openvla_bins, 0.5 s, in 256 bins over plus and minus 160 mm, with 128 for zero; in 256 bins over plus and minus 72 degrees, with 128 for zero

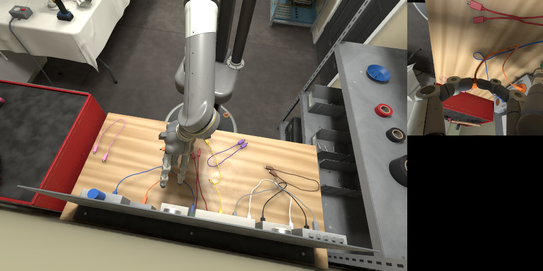R -128 49 734, -42 33 84, 12 94 -32, 6, tips 0 -17 157, 30 122 159, 0 13 159, -30 126 156. Base. Camera 1666, 3 -46 -89

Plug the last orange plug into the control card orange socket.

143 159 114 133 105 72 0 128 128 128 128 128 128 128 128 128 128 128 128 128 128 128
